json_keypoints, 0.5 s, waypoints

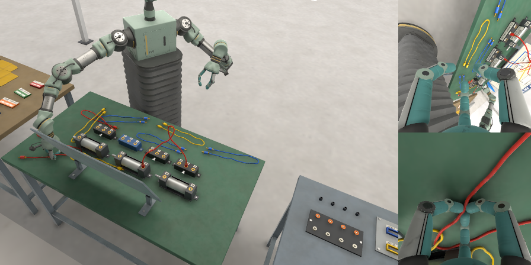R 304 -758 -1, 4 -7 -100, -95 32 -6, 7, tips 0 -11 132, 10 6 132, -10 7 131. L 427 150 241, 19 -51 -84, 96 -10 27, 40, tips 0 28 146, 24 -14 146, -24 -14 147. Base. Camera 1530 -677 1234, -57 41 -71, 54 84 6
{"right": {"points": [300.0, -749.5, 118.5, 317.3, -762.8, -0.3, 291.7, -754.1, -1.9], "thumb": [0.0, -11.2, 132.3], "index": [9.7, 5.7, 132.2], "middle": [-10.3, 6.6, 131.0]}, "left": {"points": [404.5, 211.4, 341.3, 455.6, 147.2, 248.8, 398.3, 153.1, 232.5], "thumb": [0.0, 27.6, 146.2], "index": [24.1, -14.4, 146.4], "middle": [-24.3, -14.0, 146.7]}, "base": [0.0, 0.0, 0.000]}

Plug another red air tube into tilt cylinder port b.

{"right": {"points": [226.1, -768.1, 147.4, 239.9, -780.2, 28.3, 221.0, -773.8, 27.2], "thumb": [0.0, -6.0, 129.5], "index": [3.2, 2.0, 128.3], "middle": [-5.5, 3.7, 128.3]}, "left": {"points": [404.4, 210.9, 341.5, 455.3, 146.8, 248.9, 398.3, 152.6, 232.7], "thumb": [0.0, 27.2, 146.5], "index": [24.8, -14.9, 146.8], "middle": [-24.3, -13.9, 146.8]}, "base": [-0.1, -0.1, 0.000]}
